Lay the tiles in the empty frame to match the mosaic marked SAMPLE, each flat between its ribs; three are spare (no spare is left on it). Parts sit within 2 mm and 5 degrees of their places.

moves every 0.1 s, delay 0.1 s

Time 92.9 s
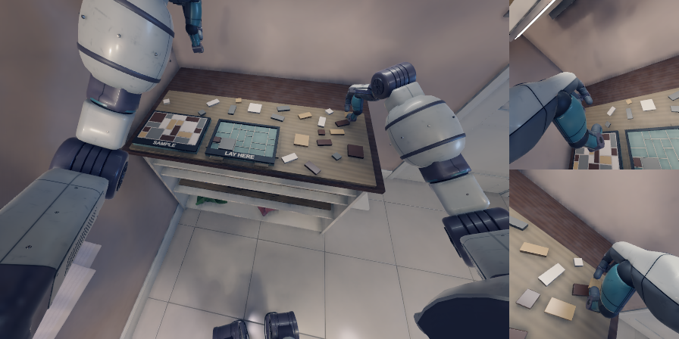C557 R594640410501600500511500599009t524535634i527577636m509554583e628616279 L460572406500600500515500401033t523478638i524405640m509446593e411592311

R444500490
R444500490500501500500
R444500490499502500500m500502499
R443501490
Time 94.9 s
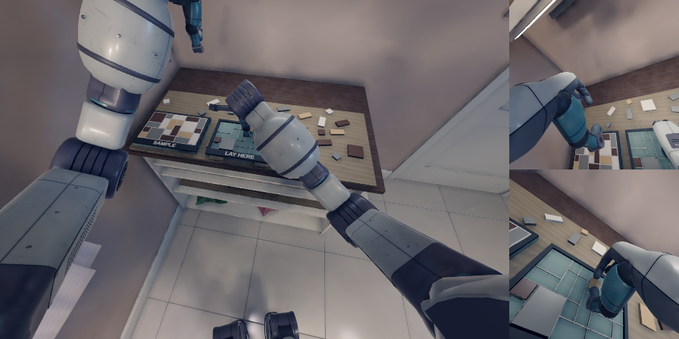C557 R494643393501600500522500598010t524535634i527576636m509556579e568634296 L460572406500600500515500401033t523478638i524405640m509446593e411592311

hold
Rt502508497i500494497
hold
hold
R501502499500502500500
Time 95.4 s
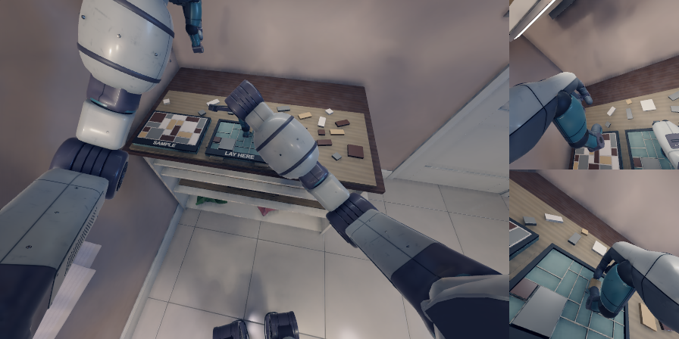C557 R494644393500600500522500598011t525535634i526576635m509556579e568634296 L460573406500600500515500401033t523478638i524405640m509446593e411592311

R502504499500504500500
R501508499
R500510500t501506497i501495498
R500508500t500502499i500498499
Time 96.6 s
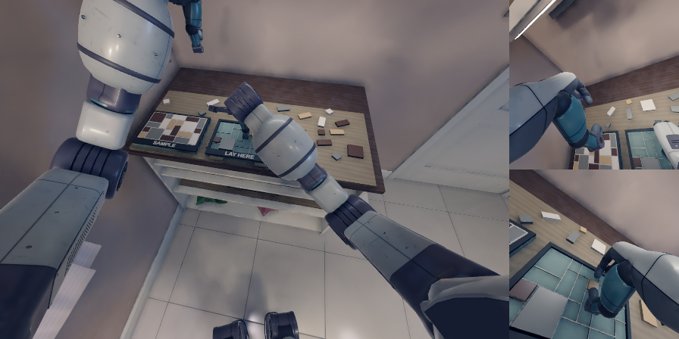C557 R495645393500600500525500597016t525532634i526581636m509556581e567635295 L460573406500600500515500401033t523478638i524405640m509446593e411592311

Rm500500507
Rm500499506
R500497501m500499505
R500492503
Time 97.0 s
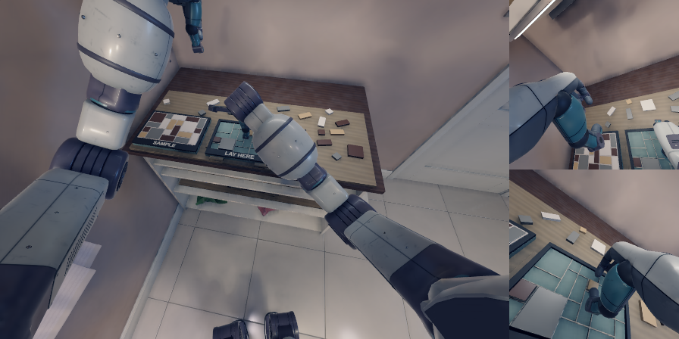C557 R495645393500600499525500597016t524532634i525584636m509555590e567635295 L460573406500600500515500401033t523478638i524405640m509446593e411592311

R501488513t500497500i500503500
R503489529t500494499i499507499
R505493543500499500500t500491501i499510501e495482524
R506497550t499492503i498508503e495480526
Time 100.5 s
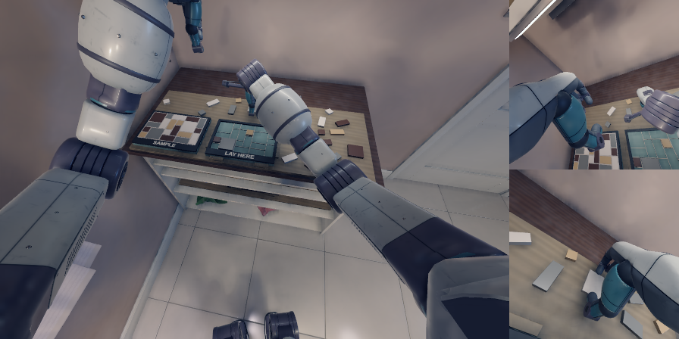C557 R499650434500600500522500598030t524523636i524593638m509554586e558620314 L460572406500600500515500401033t523478638i524405640m509446593e411592311

R500500500
R500499500
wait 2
R500499500m500500499
Rt500504499i500497499m500500498
R500498500t501505499i501496499m500501497
R500497500i501495499m500501497
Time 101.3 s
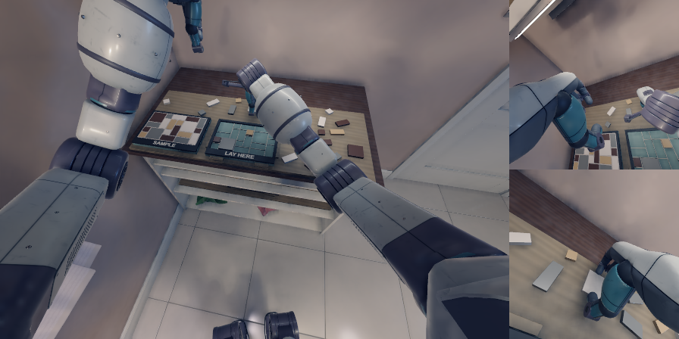C557 R499650434500600500522500598029t523524636i524593638m509554585e558620314 L460572406500600500515500401033t523478638i524405640m509446593e411592311

R500492501t501506499m500501497
R500487499t500507498i500494498m500500497
R501479489m500500497e508499500
R502476476e514505494
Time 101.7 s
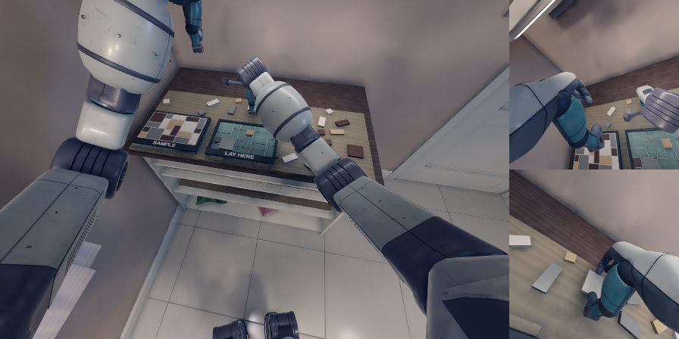C557 R499647434500600500522500598030t524524636i524593638m509555581e558619315 L460572406500600500515500401033t523478638i524405640m509446593e411592310

R504481463500499500500e519513486
R505490454e520519479
R506497450e520522475
R506499449e519520474
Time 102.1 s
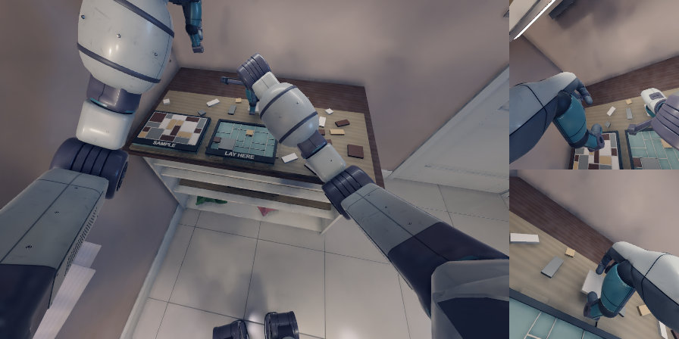C557 R500640421500600501521499598030t524524636i524593638m509555579e565624310 L460572406500600500515500401033t523478638i524405640m509446593e411592311

R506501449e518519474
R506501450e518517475
R506503451
R505504456498499500500
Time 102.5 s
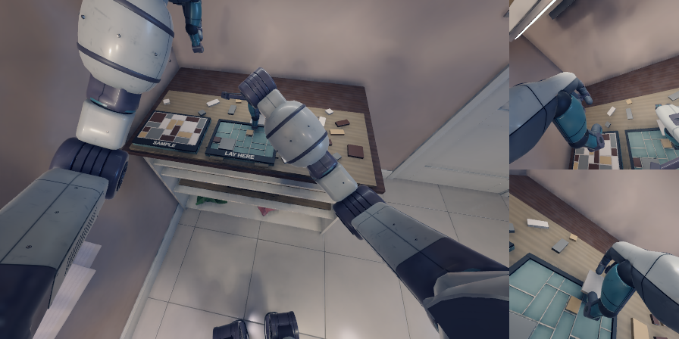C557 R503640401500600501521499598030t524524636i524593638m509555579e573632299 L460573406500600500515500401033t523478638i524405640m509446593e411592311

R504505468
R502507480
hold
R500503497
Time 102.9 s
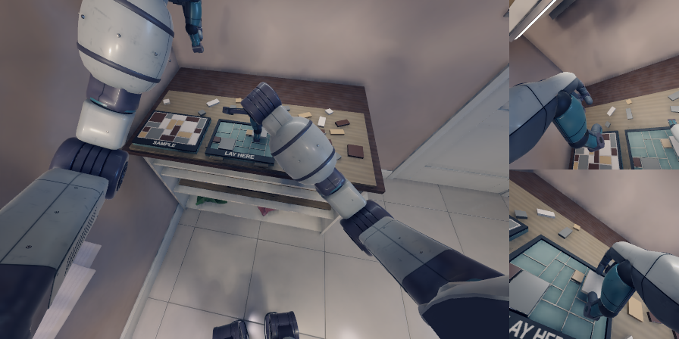C557 R504642387500600500520500598030t524524636i524593638m509555579e577636291 L460572406500600500515500401033t523478638i524405640m509446593e411592311

hold
hold
hold
R500503500
R501506501
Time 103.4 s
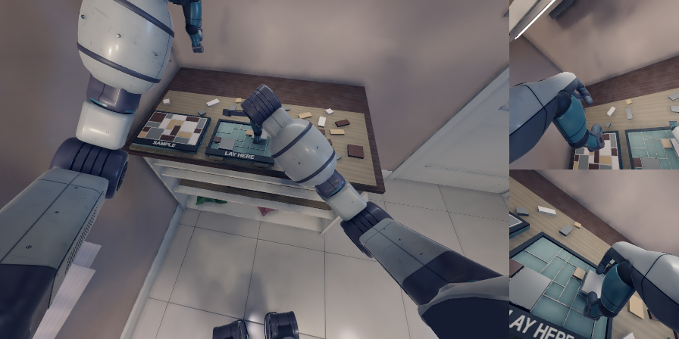C557 R504642387500600500520501598030t524524636i524593638m509555579e577637290 L460572406500600500515500401033t523478638i524405640m509446593e411592311

R501511500
R501512500t500505499i501495499m500500499
Rt500502500i500498500m500500499
R500502500t500500501i500500501m500500501
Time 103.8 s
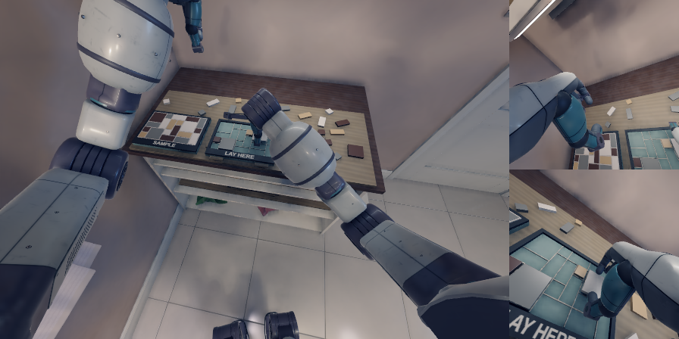C557 R504646387500600499520501598030t524524636i524593638m509555579e578637289 L460572406500600500515500401033t523478638i524405640m509446593e411592310

Rt500499502i500501502m500500501
Rt499499502
R500499500t500498502m500499503
R500498500i500501500m500499507
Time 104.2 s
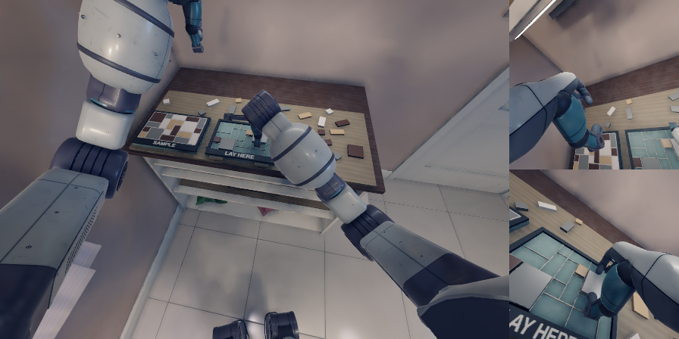C557 R505647387500600499520501598031t524523637i524594639m509555580e578638289 L460572406500600500515500401033t523478638i524405640m509446593e411592311

R500495500m500499509
R500493500t500499500m500500508
R500494500m500500506
hold
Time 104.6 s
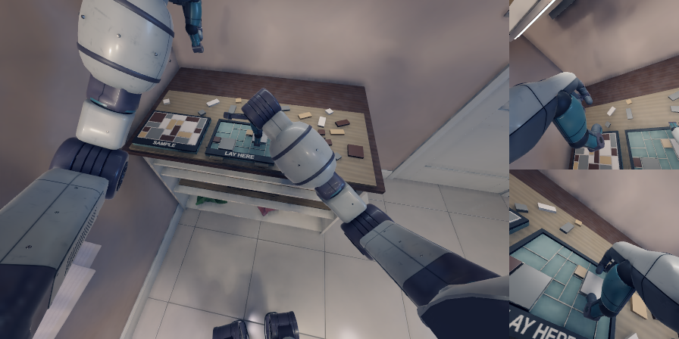C557 R504645387500600500520500598032t524522638i524595639m509554589e578637289 L460572406500600500515500401033t523478638i524405640m509446593e411592311

Rm500500502
Rm500500501
hold
R501497499t500501498i500500499m500500501
R503491498
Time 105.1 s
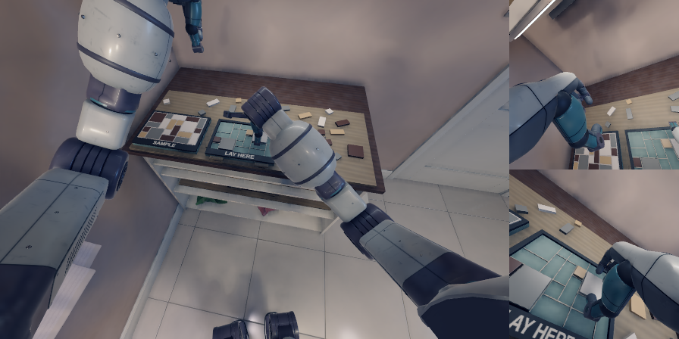C557 R505644387500600499520501598033t524521638i524595639m509554592e577637289 L460572406500600500515500401033t523478638i524405640m509446593e411592311

R513488491500496500500e518497498
R527490481500490500500e539497487
R541495471500483500500
R547498466500479501500
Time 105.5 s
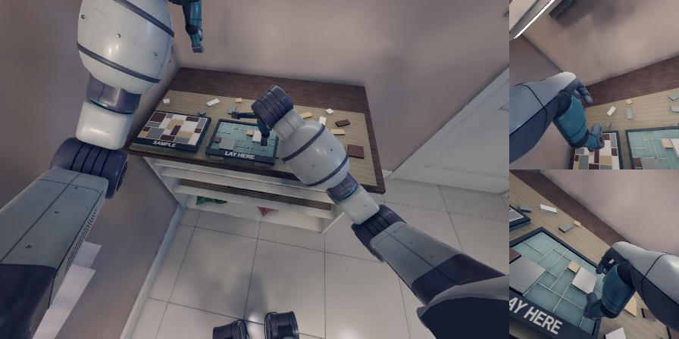C557 R512640381500600500511500599032t524522636i524595639m509554593e585636288 L460573406500600500515499401033t523478638i524405640m509446593e412592310

R549499465499476501500
R549500465499475500500
R549500465499475500500
R549501464499476501500
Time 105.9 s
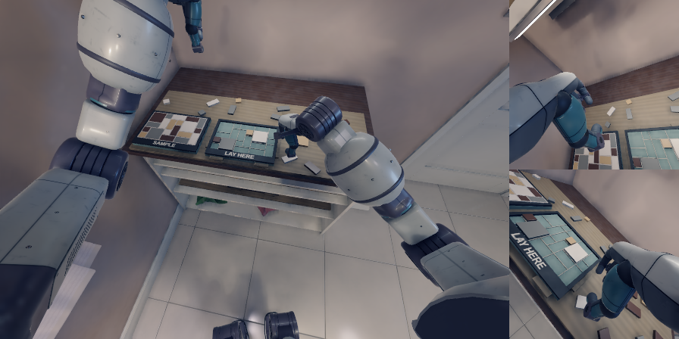C557 R530640368501600501479500598032t524522636i524595639m509554593e612632273 L460572406500600500515500401033t523478638i524405640m509446593e411592311

R547503465499476501500
R545508467499475501500
R535513475499477501500
R521515486499482501500
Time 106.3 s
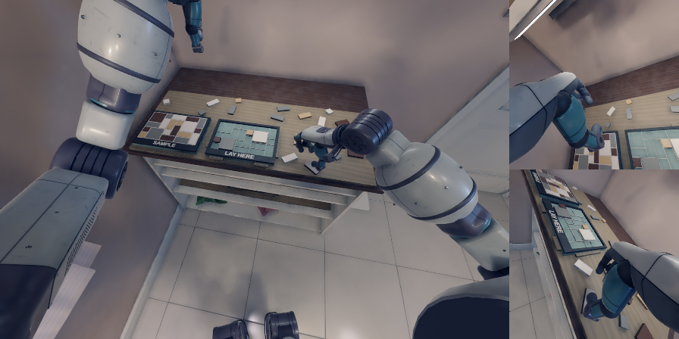C557 R548642354501600501448500585032t524522636i524595639m509554593e638617256 L460572406500600500515500401033t523478638i524405640m509446593e411592311

R508513495499489501500
R503508499
R500503500499499500500
R500500500
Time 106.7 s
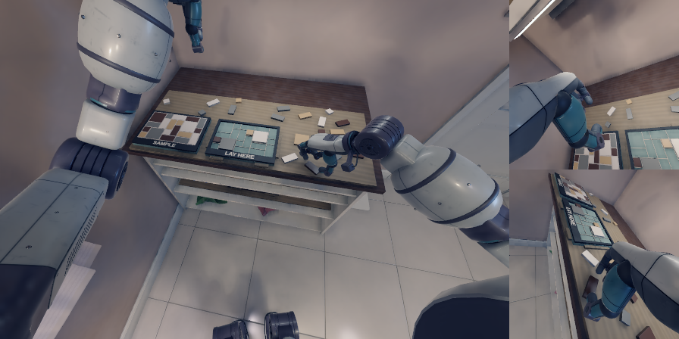C557 R552646352500600500437500577032t524522636i524595639m509554593e647609250 L460572406500600500515500401033t523478638i524405640m509446593e411592310

hold
hold
hold
R500501498
R500503497
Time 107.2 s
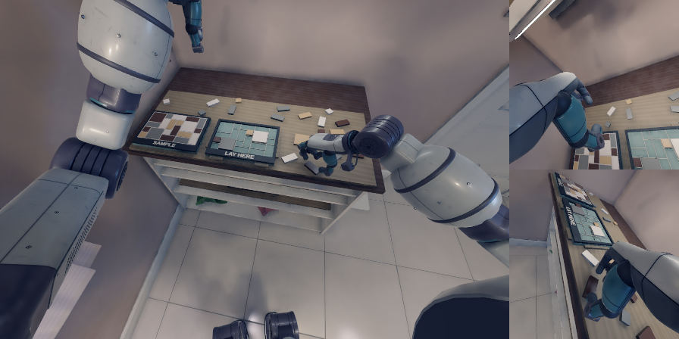C557 R552646352500600500437500577032t524522636i524595639m509554593e647609251 L460572406500600500515500401033t523478638i524405640m509446593e411592311

R500507497
R500509499
R500510499
R500508500
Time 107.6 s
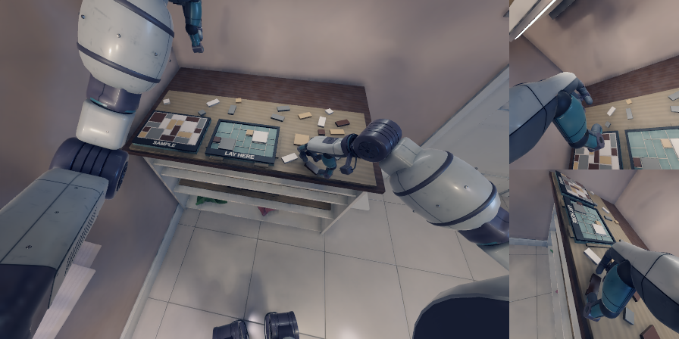C557 R552649351500600500437500577032t524522636i524595639m509554593e647610250 L460572406500600500515500401033t523478638i524405640m509446593e411592311

R500505500
R500502500
hold
Rt501503497
Rt501504497
Rt500504497
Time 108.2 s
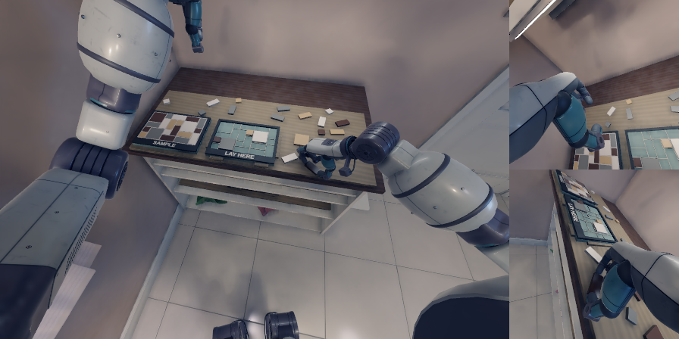C557 R552650351500600500437500577031t524523636i524595638m509554593e646610249 L460572406500600500515500401033t523478638i524405640m509446593e411592311

Rt499498502i500499500
Rt499501501i500495499m500500499
Rt500503501i501492498m500499496
Rt500502500i500496499
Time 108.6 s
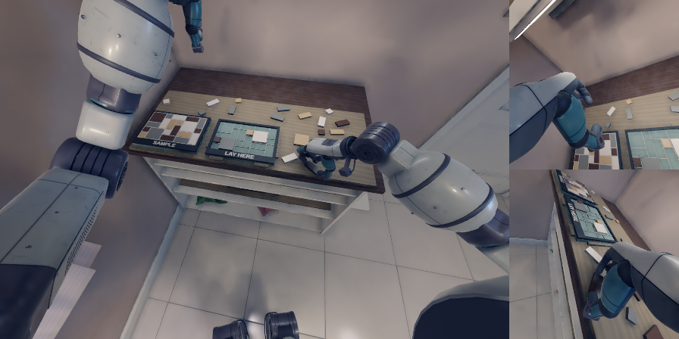C557 R552650351500600500437500577030t524524635i524594638m509554593e646610249 L460572406500600500515500401033t523478638i524405640m509446593e411592311

Rt501503499m500500496
Rt501504499i501497499m500500496
Rm500500496
Rt500505499i500496499m500500496
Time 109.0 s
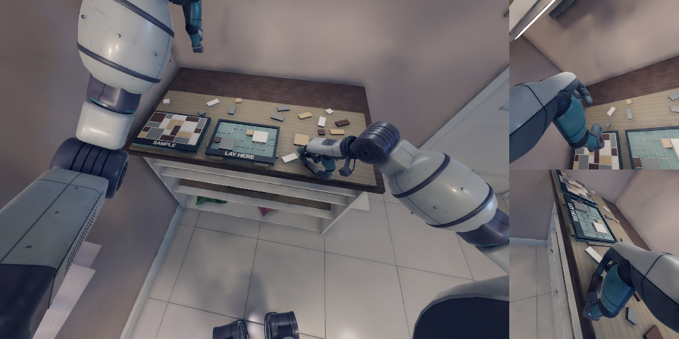C557 R552650351500600500437500577029t524524635i524593638m509554588e646610249 L460572406500600500515500401033t523478638i524405640m509446593e411592311

Rt500506499i500495499m500500497
Rt500506498i500494499m500501497
Rt500507498m500501497
R500499500m500501497
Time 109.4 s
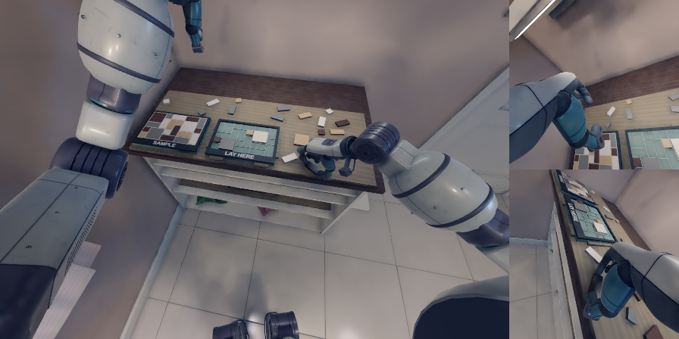C557 R552650351500600500437500577029t524524635i524593637m509554583e646610249 L460572406500600500515500401033t523478638i524405640m509446593e411592311

R500497500m500501497
R500492501
R498485502500499500500
R490478510500496500500
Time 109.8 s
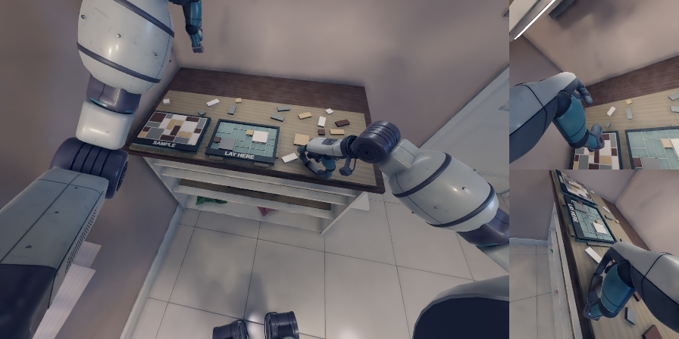C557 R552649351500600500437500577030t524524635i524593638m509555580e646610249 L460572406500600500515500401033t523478638i524405640m509446593e411592311

R480475520500492500500
R471481531500488500500
R464491538500485500500
R461498541500484500500
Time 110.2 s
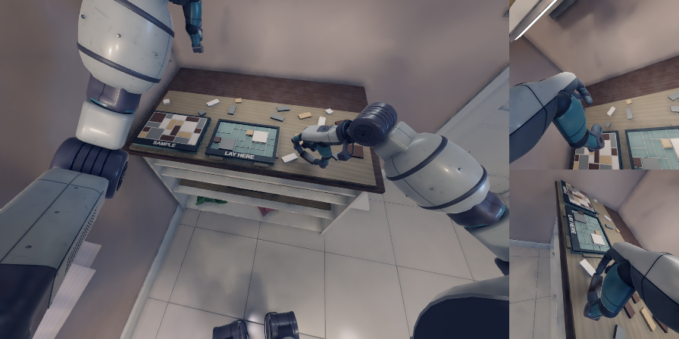C557 R545641358500600500429500571030t524524635i524593638m509555580e642611261 L460572406500600500515500401033t523478638i524405640m509446593e411592311

R461499540500484501500
R461499540500485501500
R461500540500485501500
R461500540500484500500
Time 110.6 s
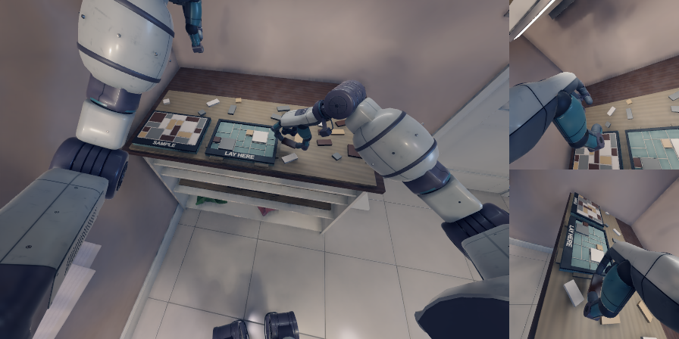C557 R530640374500600499415500553030t524524635i524593638m509555580e626615282 L460572406500600500515500401033t523478638i524405640m509446593e411592311

R462500540501484500500
R463501538501485500500
R466503534501485500500
R475505525500488501500
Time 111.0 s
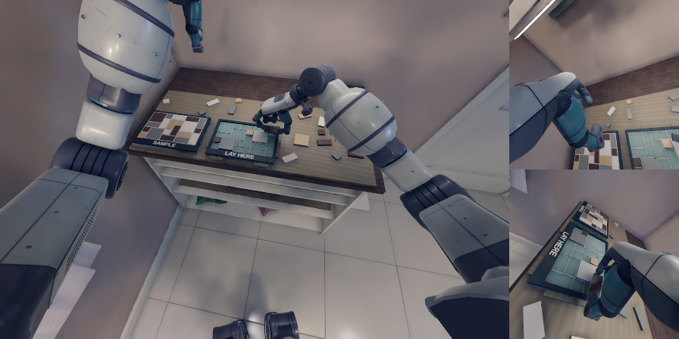C557 R514640390500600499406500534030t524524635i524593638m509555580e608614300 L460572406500600500515500401033t523478638i524405640m509446593e411592310

R485505516501491501500
R494505506501495500500
R499501502
hold
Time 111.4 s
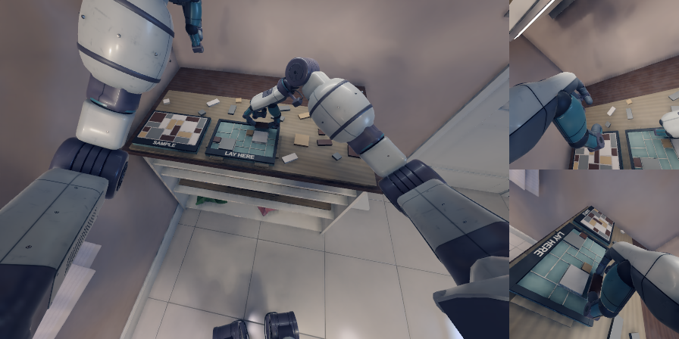C557 R507642398500600500402500520030t524524635i524593638m509555579e598613309 L460572406500600500515500401033t523478638i524405640m509446593e411592310

hold
hold
R500501498500501500500
R501503496500502500500
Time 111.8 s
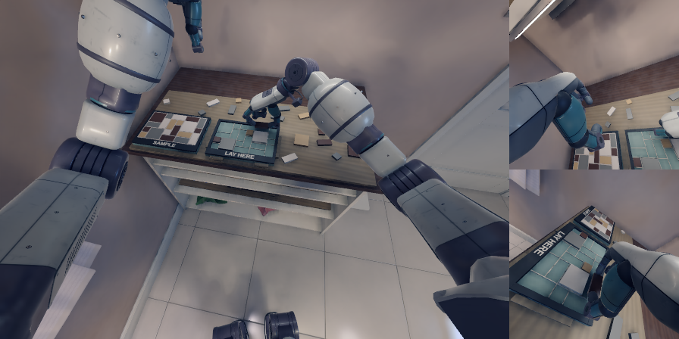C557 R507642398500600500402500520030t524524635i524593638m509555579e598613309 L460572406500600500515500401033t523478638i524405640m509446593e411592311

R501506497500502500500
R501508499
R500509500
R499508500t501505499i501495499m500500499
